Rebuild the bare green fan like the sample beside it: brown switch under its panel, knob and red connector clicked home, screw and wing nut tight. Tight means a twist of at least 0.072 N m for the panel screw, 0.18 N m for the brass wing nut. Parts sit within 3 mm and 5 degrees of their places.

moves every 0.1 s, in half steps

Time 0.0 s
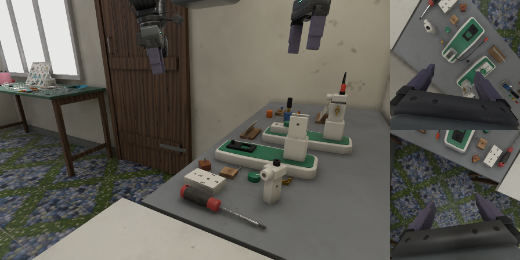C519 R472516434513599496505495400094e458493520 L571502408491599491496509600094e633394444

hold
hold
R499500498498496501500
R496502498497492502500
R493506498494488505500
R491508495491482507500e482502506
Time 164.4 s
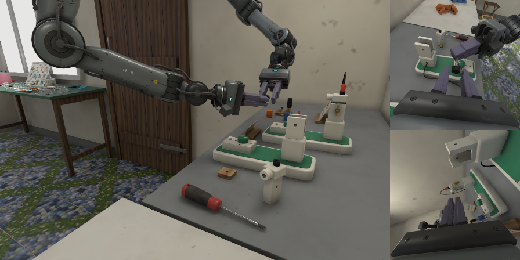C519 R555537421599514508485598509004e426495382 L558539432457557430414500552030e563458539

hold
hold
hold
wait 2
R500500500500498500517
hold
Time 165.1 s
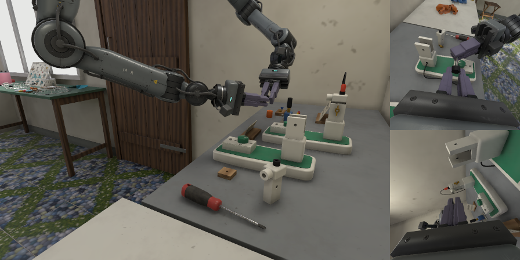C519 R555537421599514508485598509004e426495382 L558539432458557430414500551018e563458539

hold
R498500501500500500500
hold
hold
R492498499
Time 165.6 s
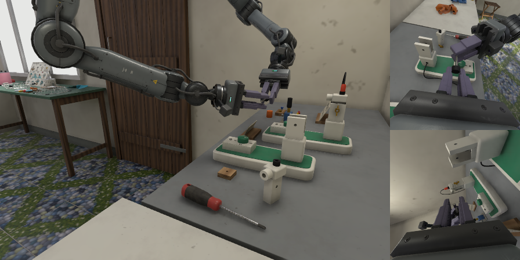C519 R555537421599514508485598509021e426495382 L558539432457557430414500552017e563458539

R473496498
R458486492496496501503
R456472484486492501500
R469460474477488500507
R485452468472484500500
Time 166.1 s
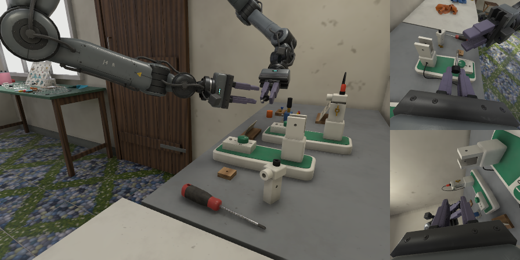C519 R545530417598516513484599495028e418492373 L558539432457557430414500552017e563458539

R498452468470480501504
R502456468470480501500
R501462466470482501504 L509504495
R500470467467482500500 L523512487
R500478467467480500504 L544520472
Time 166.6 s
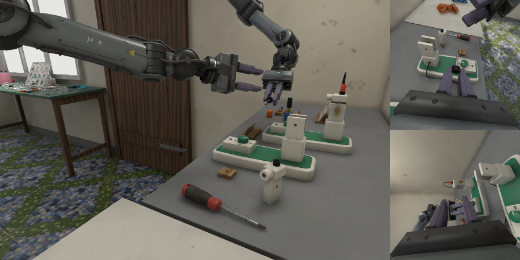C519 R545520408594523525487592463040e418484353 L561541430457557430414500552017e563459537

R500484467470480501500 L566530458
R498488466470480501504 L574536452
R498492466468480502500 L571536454
R498498466468482502503 L558530464
R501500466470482501500 L540520476e519494447
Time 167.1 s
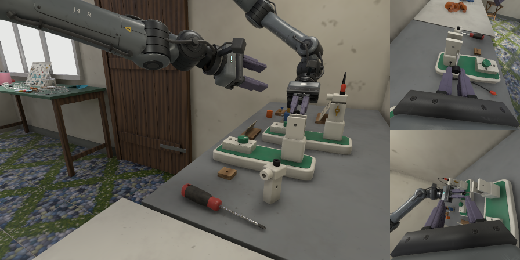C519 R545518398588533533496577436047e420475339 L579550418457557430415499552017e569463516

R500502467470480501504 L523512490e513488472
R498506466468480502500 L510504497
R498510466468482502504
R498514466468482502500
R497516464468480502503
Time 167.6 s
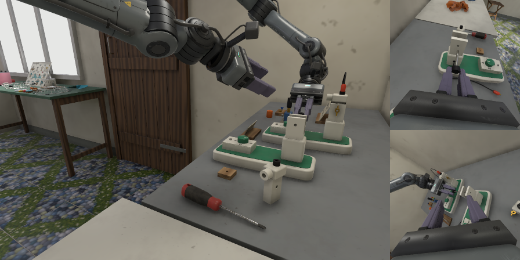C519 R545520389581545537508554416058e424467329 L581551418457557430414500552018e571462512

R497518464470480501500
R497520464470480501500
R498524466468482502500
R499528463467482500504
R500530464470480501500
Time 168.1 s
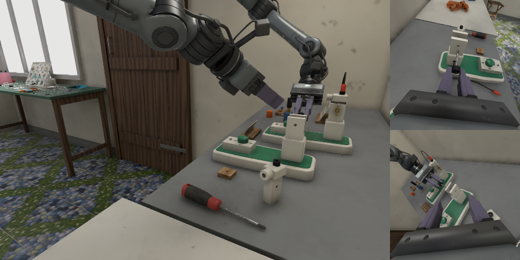C519 R544527379574556536525527407062e427462324 L581551418457557430414500552018e571462512

R499534463470480501500
R497540461469480499500
R498554458473478498500
R500568454479474493500
R499578457487472490500
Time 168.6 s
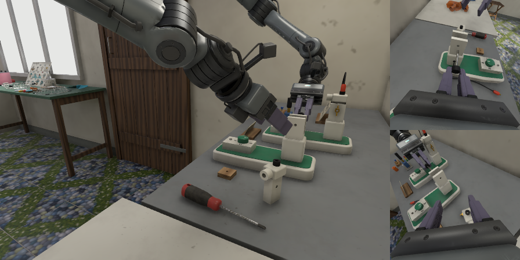C519 R544542367569562538546503411062e431462323 L581551418457557430414500552018e571462512

R498580458496474488500
R498568468500478490500
R500546477501486494500
R501524489500492497500
R499510496
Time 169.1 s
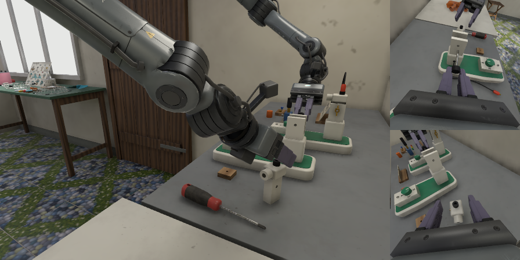C519 R544555361566558548559500419062e439466326 L581551418457557430414500552018e571462512

hold
hold
hold
R502510503
R505522506502500499492
R507530509
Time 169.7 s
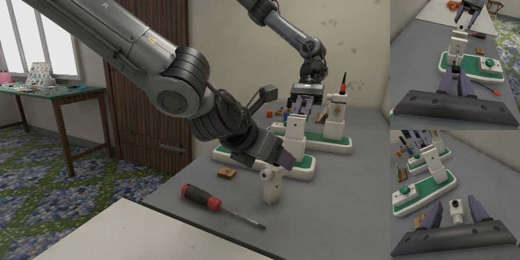C519 R544557361566557548559500419062e440468327 L581551418457557430414500552018e571462512

R509532508500498500488
R509524505
R507514502500500500500
hold
L500500500
